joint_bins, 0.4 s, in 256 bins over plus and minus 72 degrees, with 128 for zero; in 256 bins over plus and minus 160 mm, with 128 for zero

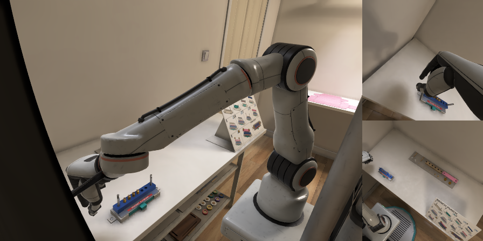R joints -66 18 99 -68 66 74, 434 502 940, 11 -3 -99, 99 1 11, 4, tips 21 48 176, 22 85 178, 9 62 106, -14 57 94, -30 56 84. Torso joints 423. Base. Camera -19 693 1406, 57 -71 -41, -76 -65 7

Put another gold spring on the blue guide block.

130 125 131 128 126 127 8 128 128 128 128 128 128 128 128 128 128 128 128 128 128 128 128 128 128 128
